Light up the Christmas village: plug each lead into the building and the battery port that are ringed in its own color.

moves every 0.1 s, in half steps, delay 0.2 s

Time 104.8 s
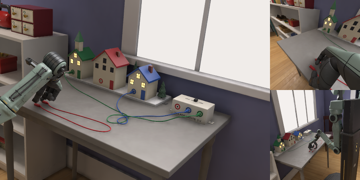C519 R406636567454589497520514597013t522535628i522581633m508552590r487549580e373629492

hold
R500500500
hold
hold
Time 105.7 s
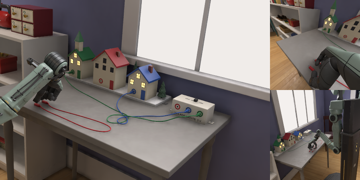C519 R404638568454589496519514597010t522536628i523578630m508552590r487549580e373628492

R498518498
R497512495
R494508491
R494510491
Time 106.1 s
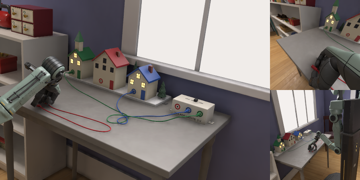C519 R402643568454589496519514597010t522536628i524578630m508552590r487549580e370628488

R496512493
R497510495
hold
R500506498
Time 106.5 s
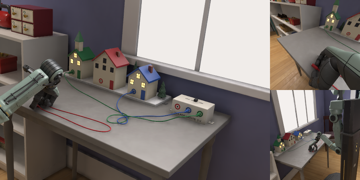C519 R401644567455589497519514597010t522536628i524577630m508552590r486549580e368628487

Ri500500501
hold
Ri500499501
Rt500503500i500496501
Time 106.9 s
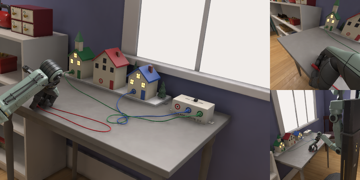C519 R401645567455589497519513597010t522536628i524577630m508552590r486549580e367628486

Rt500504500
Ri500496501
Ri500496500
Rt500502500i500496500
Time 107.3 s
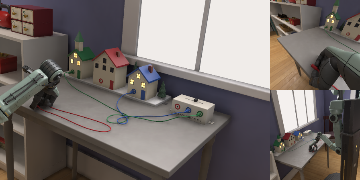C519 R401645567455589497519513597005t522539628i524574630m508552590r486549580e367628486

Ri500496500
Rt500503501i501496501
Rt500504500i501496500
Rt500502499i500498499
